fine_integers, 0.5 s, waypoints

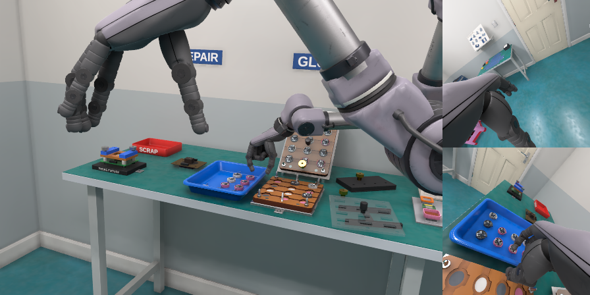R 415 -473 71, 0 0 -100, 85 -53 0, 21, tips 15 22 124, 23 71 125, 5 44 73, -11 40 66, -27 38 59. L 579 258 347, 0 0 -100, -100 0 0, 96, tips 15 12 123, 26 -105 124, 5 -106 125, -16 -106 122, -40 -102 103. Base. Camera 475 636 421, 6 -97 -25, -100 -7 4
41506,-47275,7145,-27417,-15273,-68,2070,1456,2181,12382,2267,7136,12539,500,4367,7349,-1128,3970,6555,-2708,3772,5890,57920,25836,34741,-22207,22206,1,9600,1501,1199,12308,2592,-10544,12443,500,-10621,12530,-1612,-10635,12168,-3973,-10203,10318,0,0,0

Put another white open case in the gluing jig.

58112,-44933,5783,-27598,-14968,-40,2095,1464,2160,12383,2275,7128,12541,500,4361,7446,-1147,3969,6568,-2717,3777,5891,57933,25842,34748,-22213,22221,-6,9600,1500,1199,12308,2592,-10544,12443,500,-10621,12529,-1612,-10635,12168,-3973,-10203,10318,1,23,-1
